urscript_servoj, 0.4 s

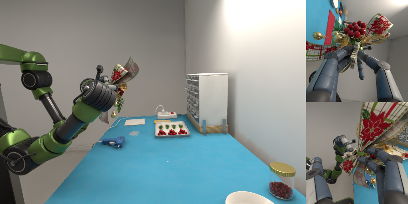R joints 9 42 89 -53 114 -114, 595 -82 320, 10 99 -4, 95 -11 -28, 96, tips 0 -93 135, 12 30 146, -12 9 145. L joints -7 17 123 93 -40 132, 578 -29 316, 42 -90 -5, 10 -1 99, 0, tips 0 7 144, 12 -10 147, -12 -11 147. Torso joints 425. Camera 808 -790 364, -3 99 -17, 100 2 -6
servoj([0.1603, 0.7375, 1.5461, -0.9313, 1.9840, -1.9863]) # right
rq_move(62) # right
set_thumb([0.000, -0.093, 0.135]) # right
set_index([0.012, 0.030, 0.146]) # right
set_middle([-0.012, 0.009, 0.145]) # right
servoj([-0.1189, 0.2991, 2.1430, 1.6176, -0.7045, 2.3114]) # left
rq_move(254) # left
set_thumb([0.000, 0.007, 0.144]) # left
set_index([0.012, -0.010, 0.147]) # left
set_middle([-0.012, -0.011, 0.147]) # left
set_torso([0.425])

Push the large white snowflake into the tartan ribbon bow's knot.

rq_move(67) # right
set_index([0.012, 0.027, 0.150]) # right
set_middle([-0.012, 0.006, 0.149]) # right
servoj([-0.1183, 0.2993, 2.1433, 1.6185, -0.7060, 2.3115]) # left
rq_move(255) # left
set_thumb([0.000, -0.022, 0.124]) # left
set_index([0.012, 0.016, 0.132]) # left
set_middle([-0.012, 0.016, 0.132]) # left
